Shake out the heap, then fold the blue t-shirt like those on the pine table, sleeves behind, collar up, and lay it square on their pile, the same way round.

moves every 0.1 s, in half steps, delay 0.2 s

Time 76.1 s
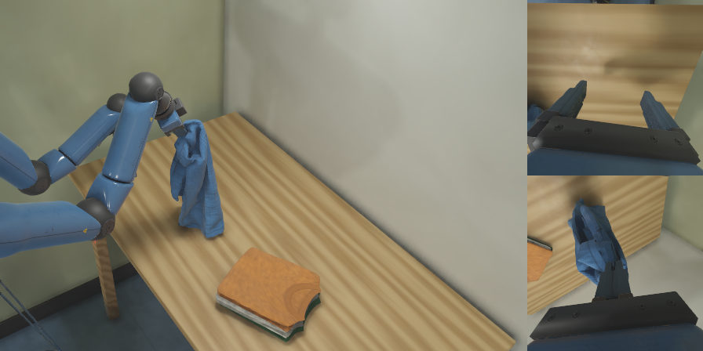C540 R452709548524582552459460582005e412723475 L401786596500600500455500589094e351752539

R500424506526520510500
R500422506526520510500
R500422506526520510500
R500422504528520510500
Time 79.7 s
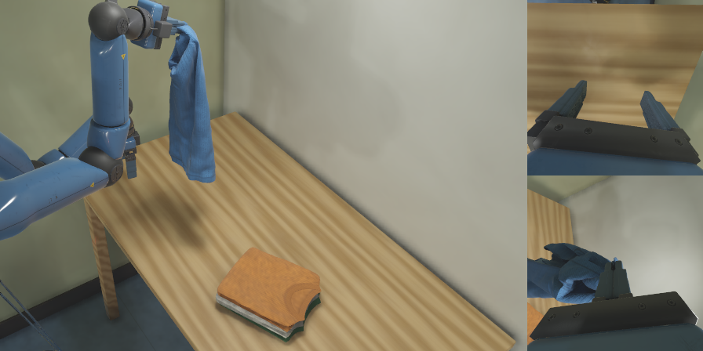C540 R453641552548537580522407530004e415697488 L401786596500600500455500589094e351752539

R502506498 L502494496502502494500
R502512498498500502500 L504486492504504486495
R504518496 L506480488504506480500
R506524494496500502500 L506476486504508478493
R508530494496500502500 L508472484506510474500
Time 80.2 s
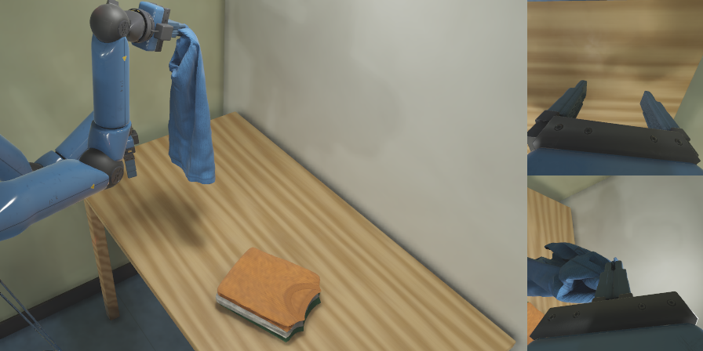C540 R454644551547539579523408531004e416698487 L402783594509600502457502590094e348754537

R508532494496500502500 L510470482508512470500
R508534494496500502500 L510466480508512468500
R508536494496500502500 L510464478506512466495
R508536494496500504500 L510464476506512466500
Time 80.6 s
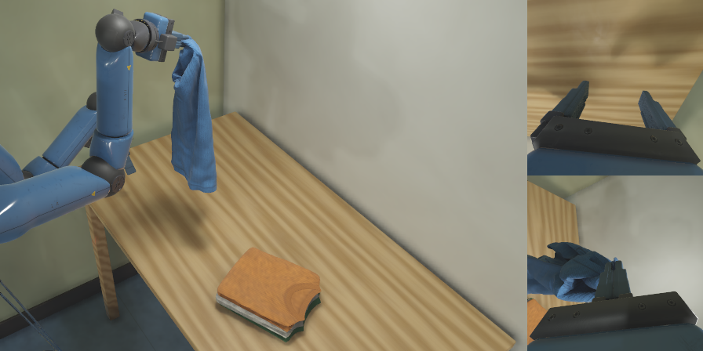C540 R456651550547542578525409534004e416703485 L404777591531595506466505594087e341757531

R510536494496502504500 L510466476508512466500
R510534492496502502500 L508468478508512468500
R508534494494500502500 L506470478506512468496
R506534496 L506470474506510470500
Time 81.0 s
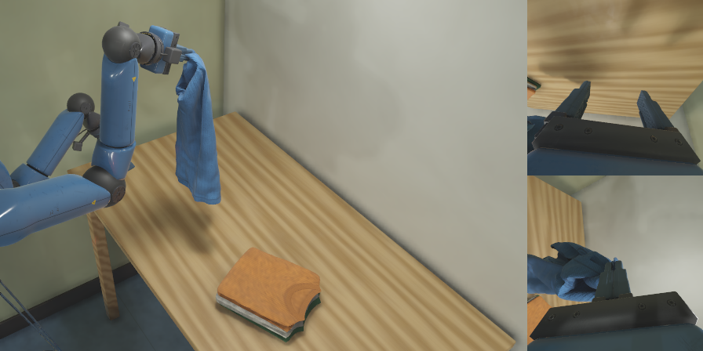C540 R458659549546546576527411537004e417708482 L406769586554584508476506597082e334760524

R506536494496500504500 L506470474504508470500
R508536494496500504500 L506470472504510468500
R508536494496500502500 L504470470504510468496
R508538494496500502500 L504470468504510466500
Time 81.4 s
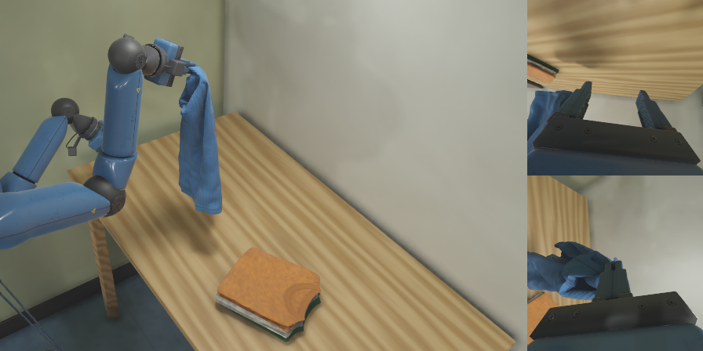C540 R460667548545549575529413540004e417713479 L408762580573568506485507599078e328761517

R508538494494500504500 L504468468504510466500
R508540494494500504500 L502468466504510468500
R506538494496500502500 L500472468504510468496
R506536494496500502500 L500472470504510470500
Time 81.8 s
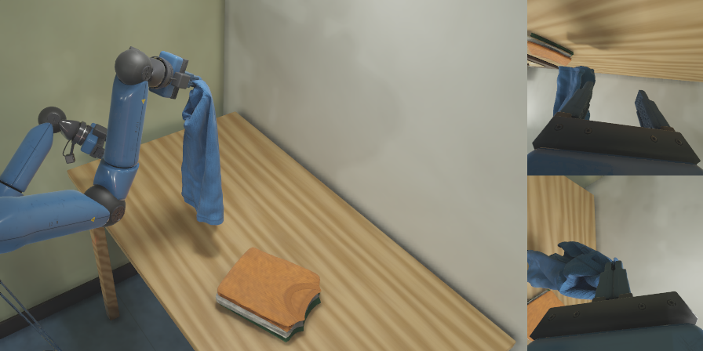C540 R462676547544553573531415544004e417717476 L409756573588548502494505600074e323762508

R506532496496500502500 L500474470504508472500
R506530496496500502500 L498476472504508474500
R506526496498500502500 L498480476504506478496
R504522496498500502500 L500484480502506482500
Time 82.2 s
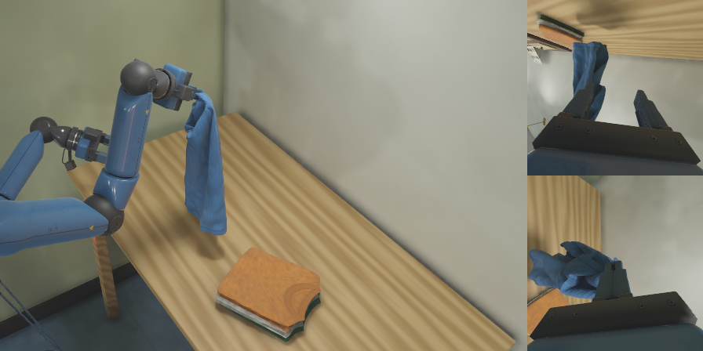C540 R463684546543556571532417546004e416722474 L409750566596527498502502600070e319762500

R502516496498500502500 L500488484502504486500
R500508498 L498494492500502492500
R500502500
hold
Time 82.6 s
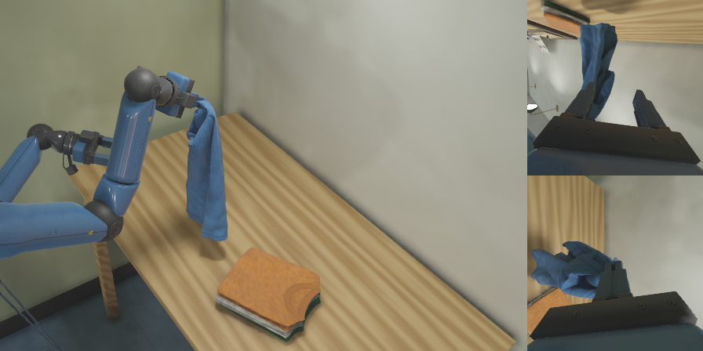C540 R464688545542557570533418547004e416724472 L409747563598517495505500600066e318761497

L500500500
hold
hold
hold
hold
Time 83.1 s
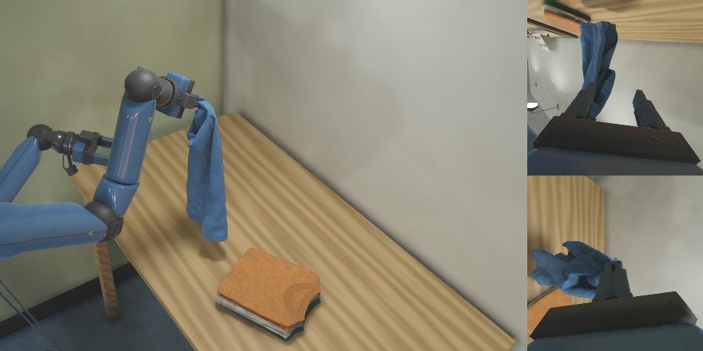C540 R464688545542557570533418547004e416723472 L409747563598517495505500600066e318761497

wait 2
L510492498500500500497
L520486494500500498496
L530480492
L536476494500500496500
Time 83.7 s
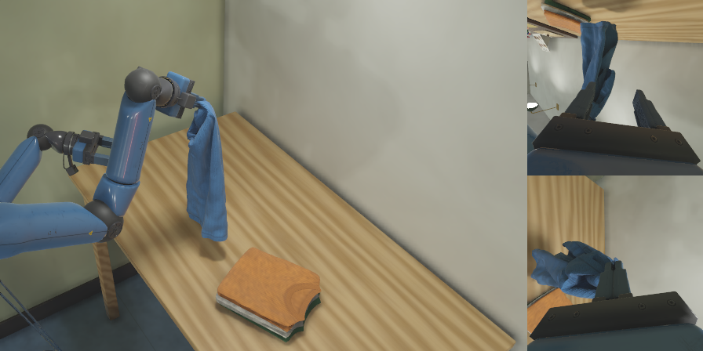C540 R464688545542557570533418547004e416723472 L410746563598517495505500600066e318761498

L544472493500500496500
L548470493500500496495
L552466491500500494500
L554464491500500494500
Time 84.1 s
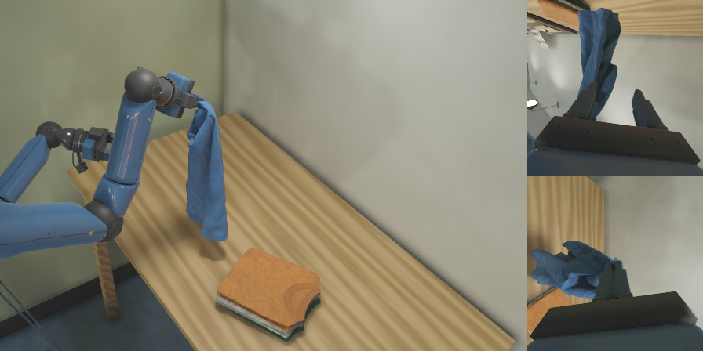C540 R464688545542557570533418547004e416723472 L419741561599514495505500600057e320762503

L556464491500500494500
L558464491500500494496
L558464491500500494500
L556464491
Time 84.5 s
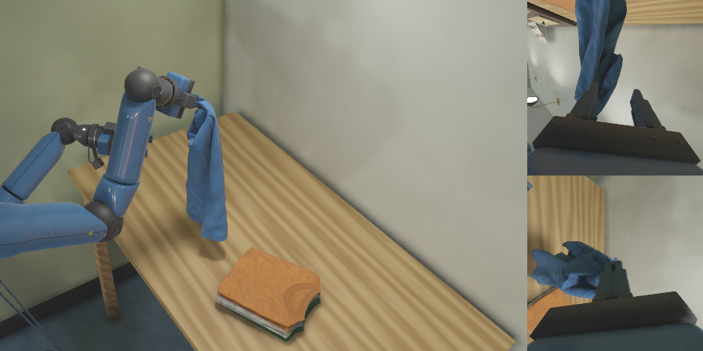C540 R464688545542557570533418547004e416723472 L432733559599510495505500600053e325762510

L552464491500500496500
L548468493498500494496
L544470493
L538474493500500496500
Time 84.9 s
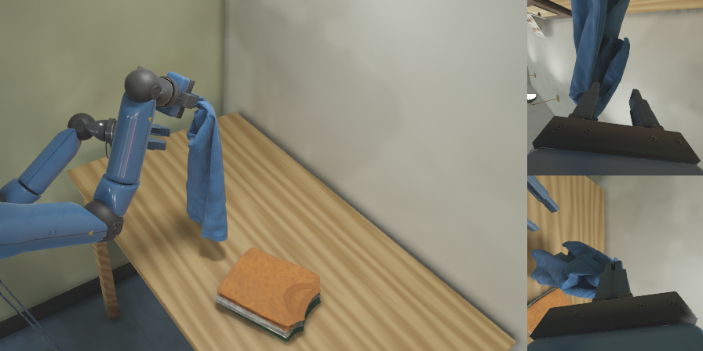C540 R464688545542557570533418547004e416723472 L444725558600506495505500600049e333761516

L530480494
L522484496500500498500
L512490498
L502496500500500498497
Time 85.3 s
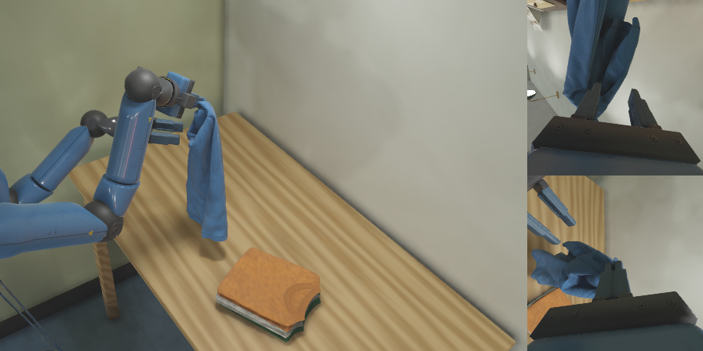C540 R464688545542557570533418547004e416723472 L452720556600504495505500600049e339760520

L498500500500500500497
hold
L500498498500500500497
L500498498500500500497
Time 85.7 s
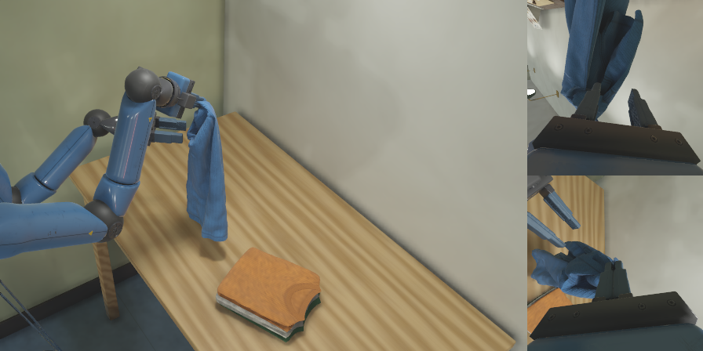C540 R464688545542557570533418547004e416723472 L453720556600504495505500600049e339760520

L500500500
hold
hold
hold
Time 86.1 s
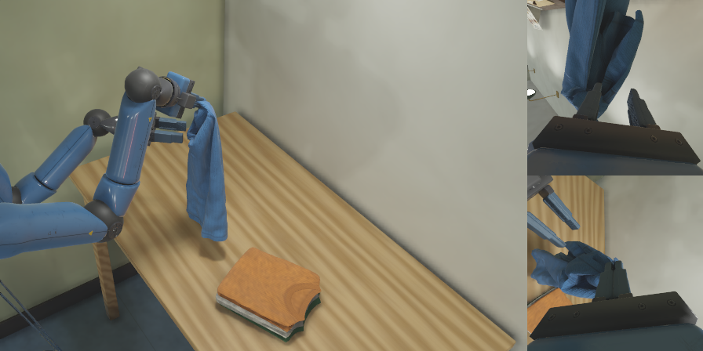C540 R464688545542557570533418547004e416723472 L453720556600504495505500600046e339760520

L510498498
L522498496
L530500496
L536500496
L540500497
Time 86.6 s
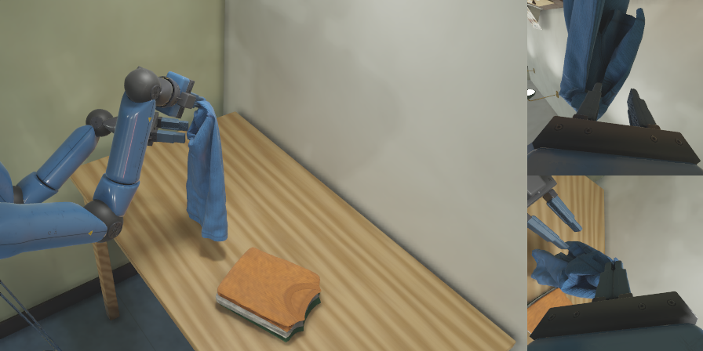C540 R464688545542557570533418547004e416723472 L456720556600504495505500600046e342759521

L540500497
L538500497
L532498496
L524498496
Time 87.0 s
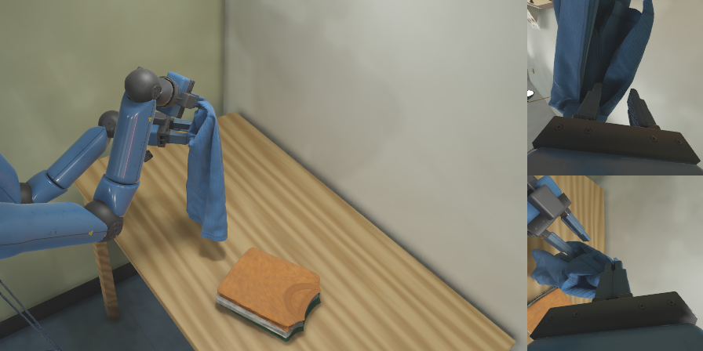C540 R464688545542557570533418547004e416723472 L465720556600504495505500600046e348757523

L516498498
hold
hold
L498500498500500500489
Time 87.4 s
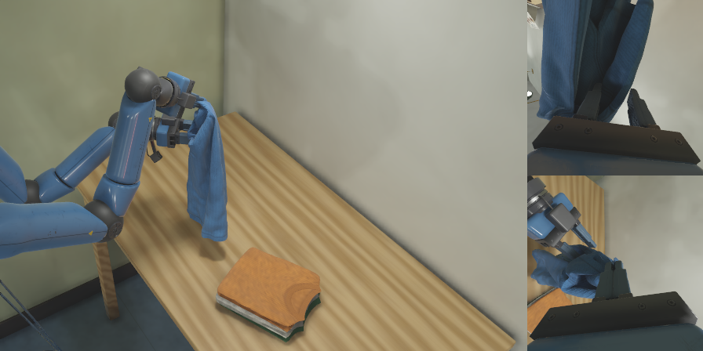C540 R464688545542557570533418547004e416723472 L470720555600504495505500600046e351756524

hold
hold
hold
L500500500500500500488
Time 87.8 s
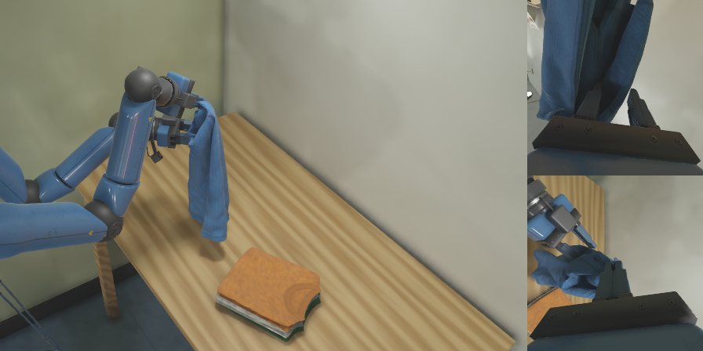C540 R464688545542557570533418547004e416723472 L470720555600504495505500600036e351756524

hold
hold
hold
L500498500500500500490
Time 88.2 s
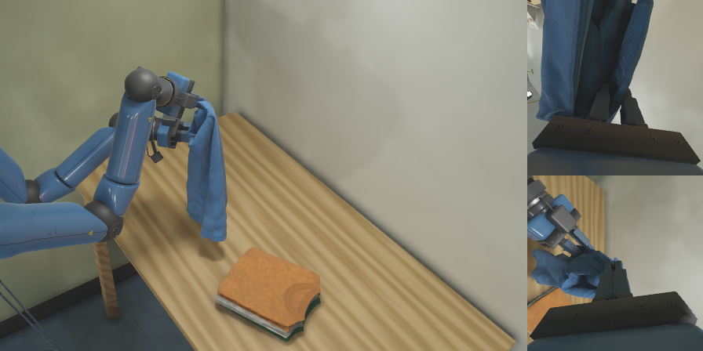C540 R464688545542557570533418547004e416723472 L470720555600504495505500600023e351756524

hold
L500500500500500500497
hold
hold
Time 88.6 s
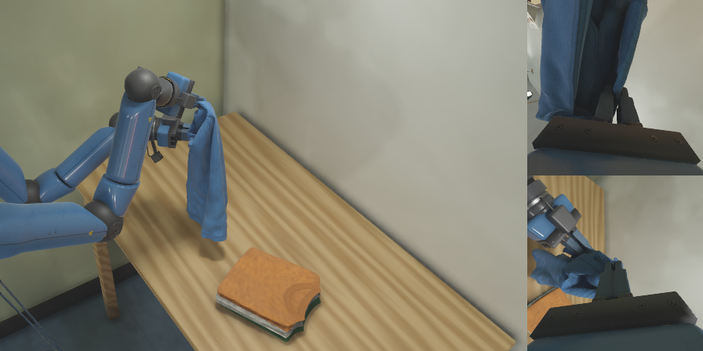C540 R464688545542557570533418547004e416723472 L470720555600504495505500600010e351756524

L498498500500500500495
L498498498500500500495
hold
L500500500
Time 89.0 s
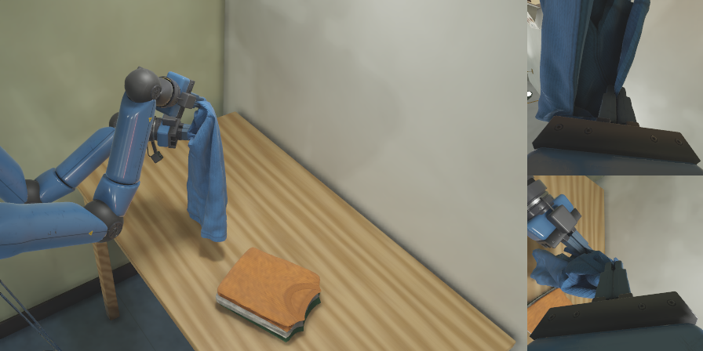C540 R464688545542557570533418547004e416723472 L470720555600504495505500600006e351756524

hold
hold
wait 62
R502500496498500498500 L498494500506500502500
R508504492498498496500 L498490502514498504500
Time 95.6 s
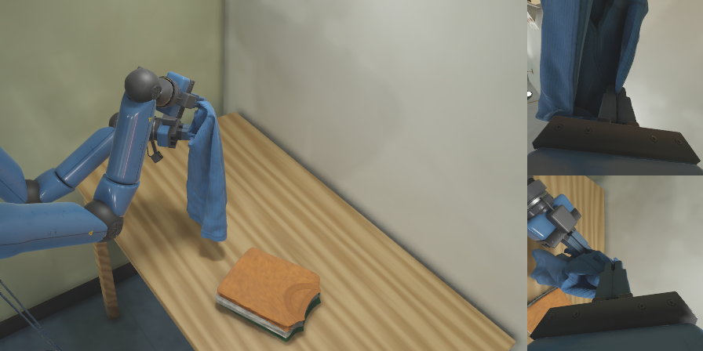C540 R464688545542557570533418547004e416723472 L470720555600504495505500600006e351756524

R510506488498496494500 L498486504518496504500
R512506486498494492500 L500484502522496506500
R514506484498494492500 L498480502524496508500
R516506484498494492500 L498480504526496510500
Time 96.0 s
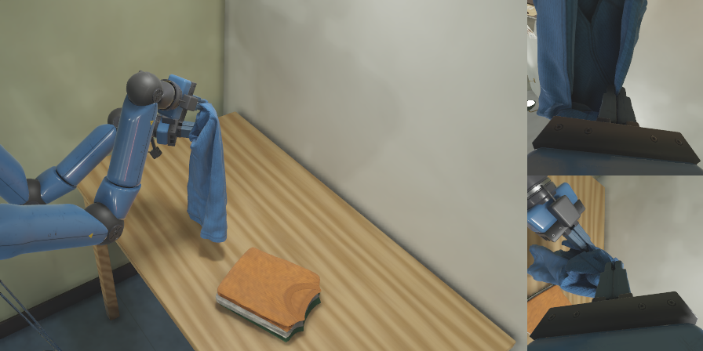C540 R466689543543556571528417549004e417725470 L470717556600508498503487599006e353756524

R514508484496494490500 L498478506530496510500
R514510482496494490500 L498478506530496510500
R514508482496494492500 L496478506530496510500
R514506482496494490500 L496476506530496510500
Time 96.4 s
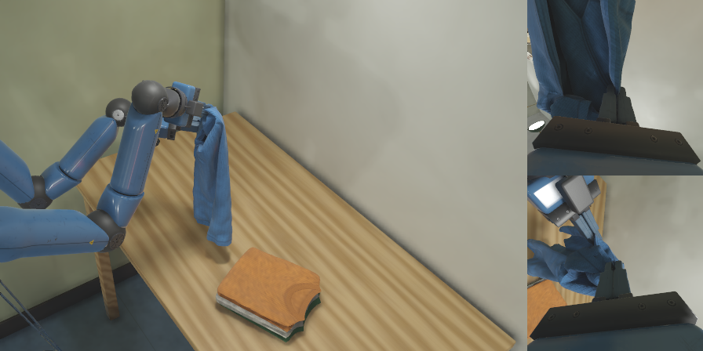C540 R470691540543555571519417552004e418727467 L470713557599516504502467594006e357754526

R514508484496494490500 L498476504530496510500
R510508486498494492500 L498478504530496508500
R508506488498494492500 L498478506526496508500
R506504490498496492511 L498480504524496508500
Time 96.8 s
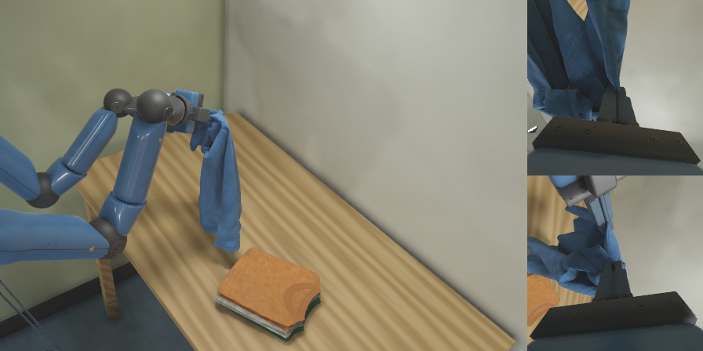C540 R473693536544554572511417555004e419730463 L469708558597522511503446584006e361751527

R504504492498498494500 L498482504522496508500
R502504494500498496527 L498486504518498508500
R500502494500498496500 L498486502516498506500
R498502494500498494533 L498486502516498506500
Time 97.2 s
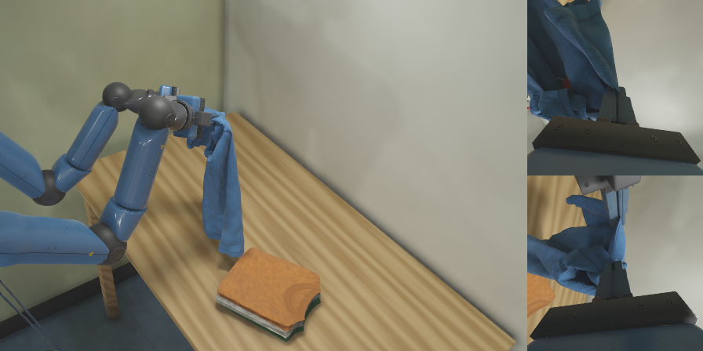C540 R474694535544552573506417556014e419731461 L469704559595526517505433574006e365749527

R496502494500498494500 L498484502516500508500
R496502492500496494500 L498482502516500508500
R496504486500496492500 L498480500514500506500
R494508480498494488500 L498476500514500506500
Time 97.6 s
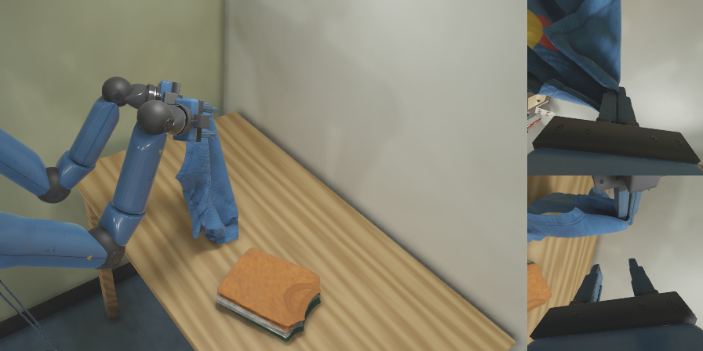C540 R473695533545550574501417556047e418733460 L468701560593529521509425566006e369747528

R490512472498492484500 L500470500514500508500
R486516464496492482500 L500466498514500508500
R485518458496490478503 L500462498514500508500
R483520456496488474500 L500460498512500508500
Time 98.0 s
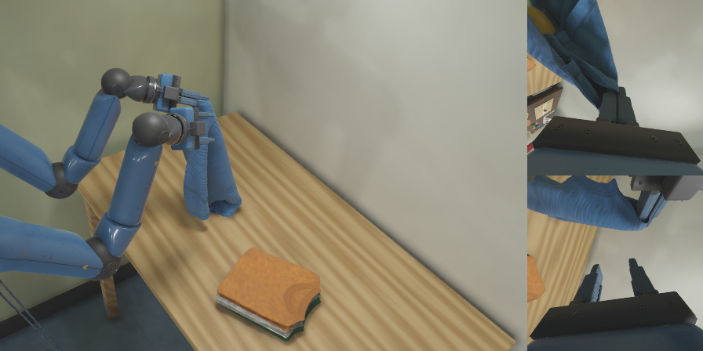C540 R472697527547546575489418557047e415739454 L468695560591532524513419557006e375743529

R481522452494488472500 L500458498512500508500
R479522454494488472500 L500456496512500508500
R477524456496486472500 L500456498510498506500
R477526460496486472500 L500458498510500504500
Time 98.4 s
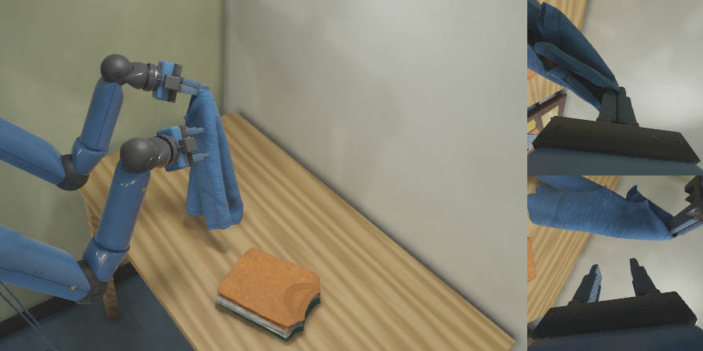C540 R467702517548539578467425557050e408748444 L469686559589536527519415550006e383736530

R478524468494488472500 L500460496508500504500
R480524474494488474500 L500462496508500504500
R480526480494490474500 L500462498506500504500
R482526484492492472500 L500462498504500504500
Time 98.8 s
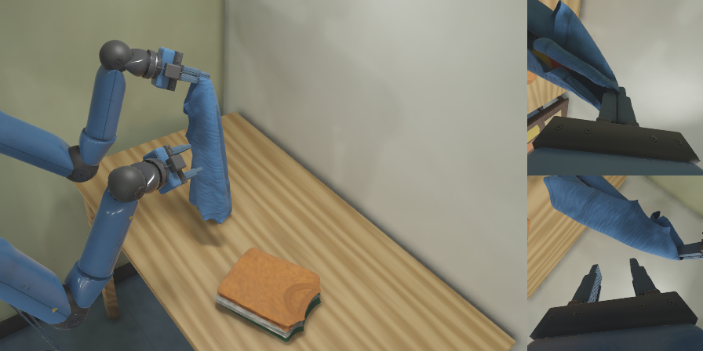C540 R463708509548531582446436555050e399755433 L469677559588537530522413544006e389729531

R480528486490492472500 L502462496504500504500
R480530486492492470500 L502460494504500504500
R482532486492492470500 L500460494504500502500
R482532486490492470500 L500460494504500502500
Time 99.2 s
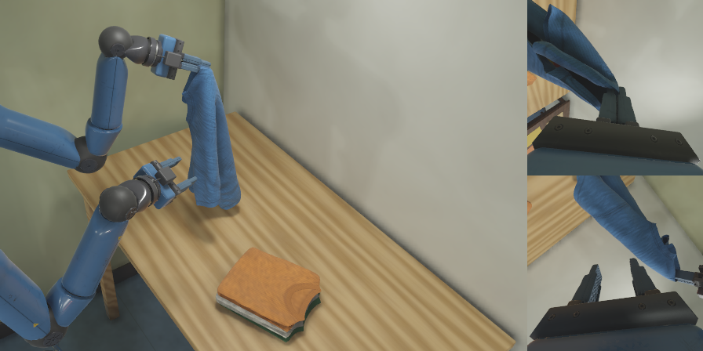C540 R459714506549525584430454555050e388760425 L469669558587539531525412541006e395722532

R482532488490492470500 L502460494504500502500
R482532490492490470500 L502462496504502502500
R484530490492492472500 L502464496504502502500
R486528490492494474500 L502466496502500502500
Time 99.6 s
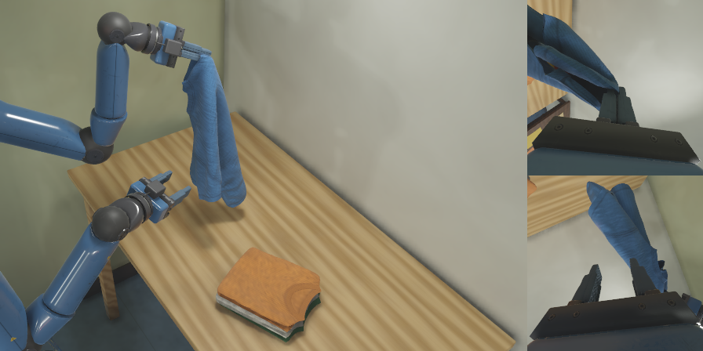C540 R455721503548519585418475552050e378762416 L470660557586540532526412539006e400714532

R486526492492492476500 L500470496502500502500
R488524494494494480500 L500474496
R492520496496496484500 L500480496502500500500
R494514498496496486500 L502484496
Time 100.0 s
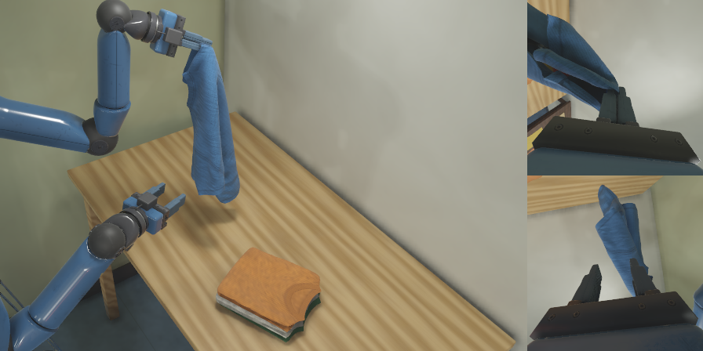C540 R452727501547515587413493549050e370762411 L470654556586540532528411537006e403708532

R496506498
L500496500
hold
hold
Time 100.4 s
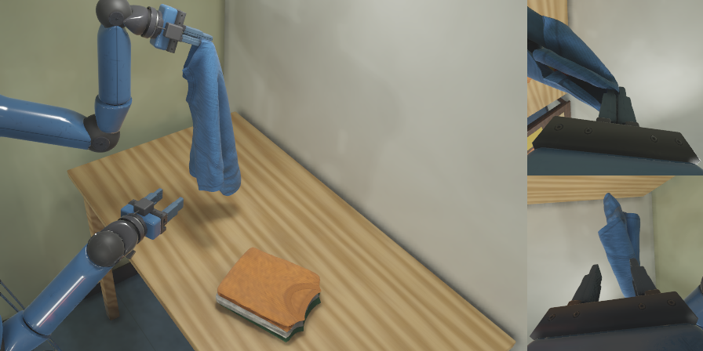C540 R451729501547513587412499547050e368762409 L470652555586540533528411537006e404706532

hold
R500500500
hold
hold
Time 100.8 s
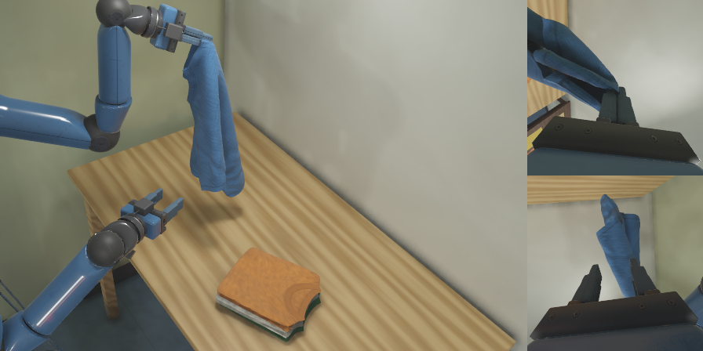C540 R451729501547513587412499547050e368762409 L470651556586540533528411537006e404706532

hold
hold
hold
hold
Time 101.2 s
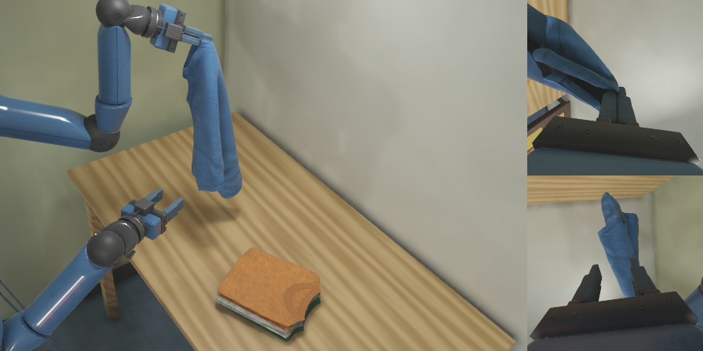C540 R451729501547513587412499547050e368762409 L470651556586540533528411537006e404706532

hold
hold
hold
hold
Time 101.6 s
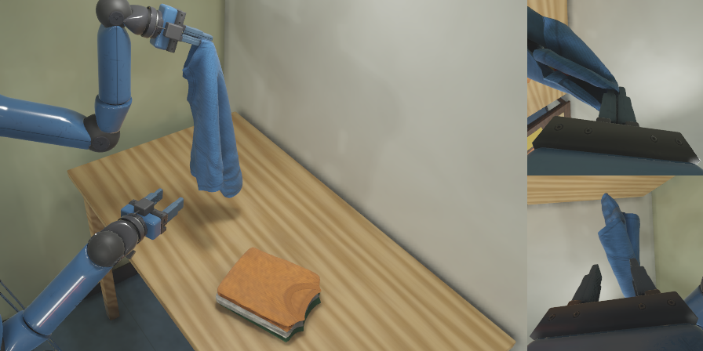C540 R451729501547513587412499547050e368762409 L470652556586540533528411537006e404706532

hold
hold
hold
hold
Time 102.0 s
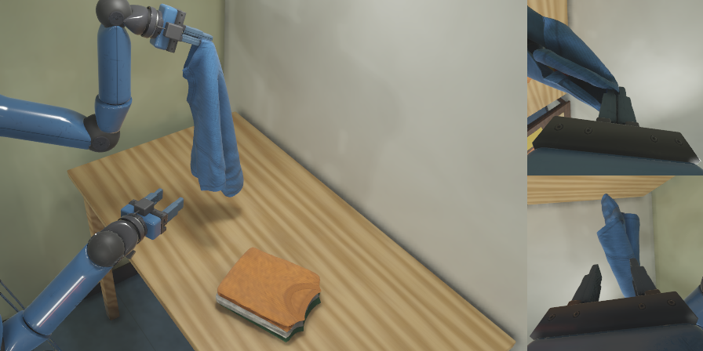C540 R451729501547513587412499547050e368762409 L470652556586540533528411537006e404706532

hold
hold
hold
hold
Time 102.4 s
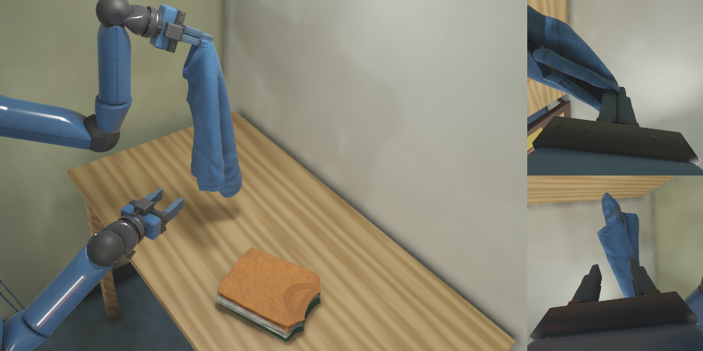C540 R451729501547513587412499547050e368762409 L470651556586540533528411537006e404706532

hold
hold
hold
hold
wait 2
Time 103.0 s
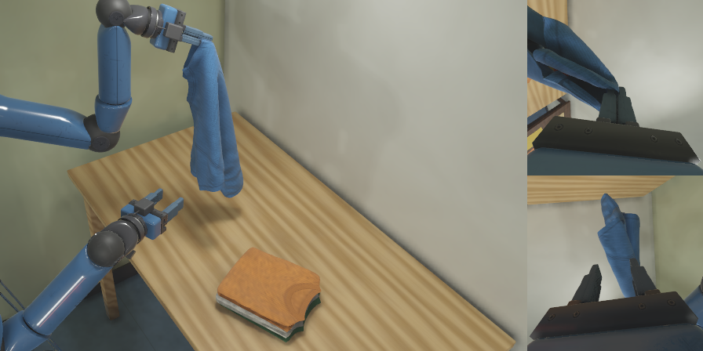C540 R451729501547513587412499547050e368762409 L470651556586540533528411537006e404706532

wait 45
L498500500
R498500500
Re494490496 L500500500e496498498
R500500500e492480494 Le494498498
Re490476492 Le492498496
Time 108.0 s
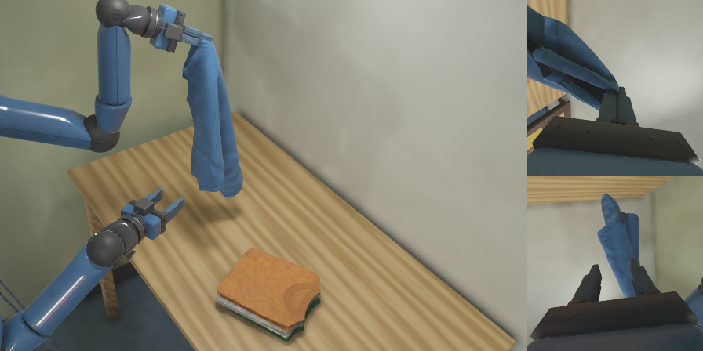C540 R451729501547514587412499547050e367761409 L470652556586540533528411537006e403706532

Re488474492 L498502498e490498496
Re488470492 Le488498496
R498502500e486466490 Le486496496
Re486462490 Le484494496
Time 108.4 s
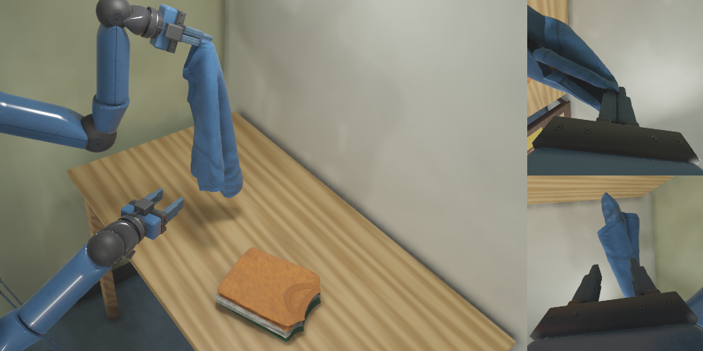C540 R451729501547513587412499547050e365755407 L470652555586540533528411537006e401705531

Re486460492 Le482494496
Re488458492 Le482494494
Re488458492 Le480492494
Re490458494 Le480492494
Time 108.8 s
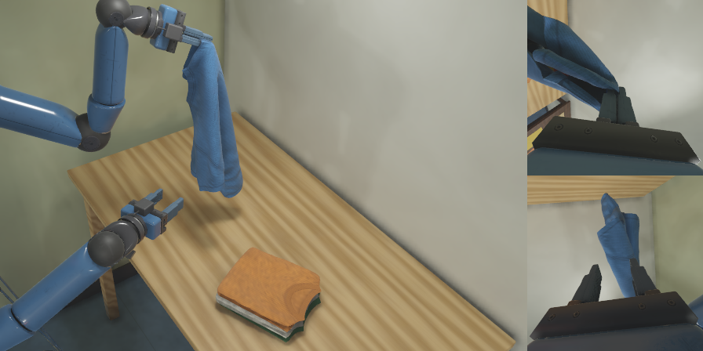C540 R451730501547513587412499547050e362747405 L470652556586540533528411537006e397704530

Re492458494 Le480492494
Re492458496 Le478490494
Re494458496 Le478490494
Re494460496 Le476488494
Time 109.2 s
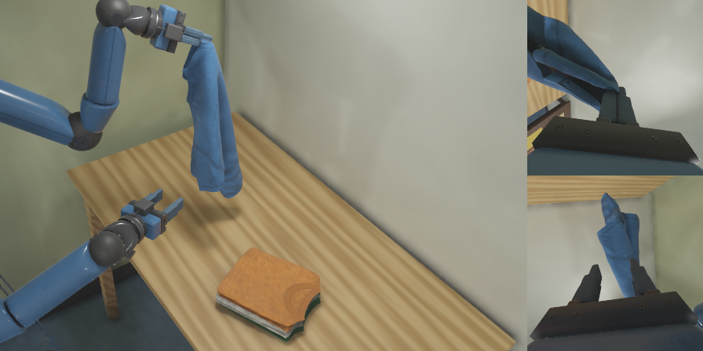C540 R451730501547513587412499547050e360737403 L470652556586540533528411537006e392703528

Re496460498 Le478488494
R500498500e496460498 L500498500e478486494
Re498460498 Le478486494
Re498466500 Le480488494
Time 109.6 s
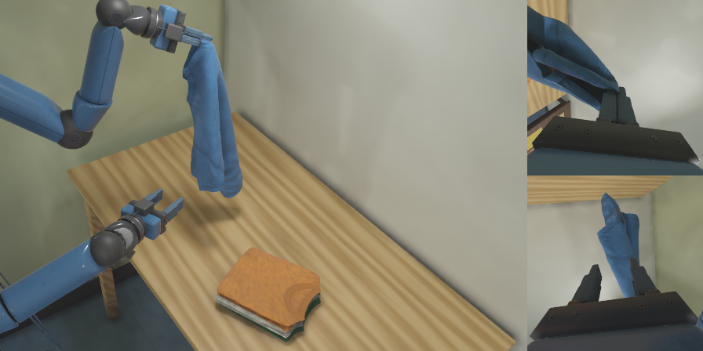C540 R451730501547513587412499547050e359728403 L470652556586540533528411537006e387700527

Re498474500 Le484490496
Re500480500 L498498500e490492498
Le492492498
R500498500
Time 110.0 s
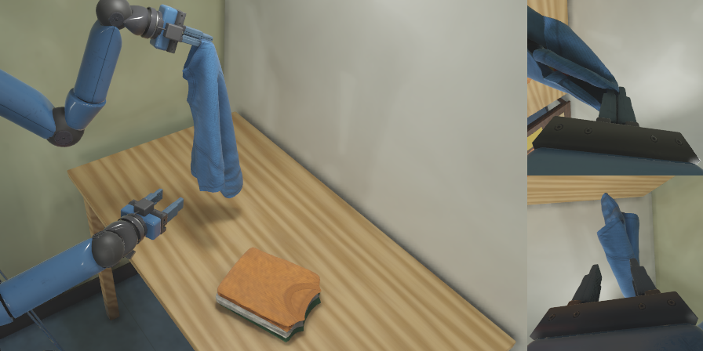C540 R451730501547513587412499547050e359722403 L470652556586540533528411537006e383698526

hold
hold
hold
hold
hold
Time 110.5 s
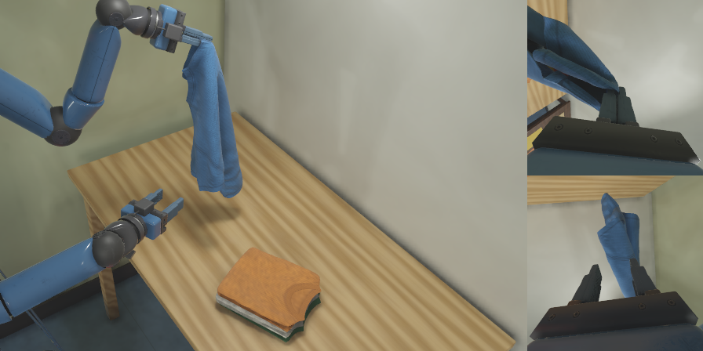C540 R451730501547513587412499547050e359721403 L470652556586540533528411537006e383698526

L500500500496496500500
L502502500492494502500
L504502502490492502500
L504502502488490500500
L504504502486490500500
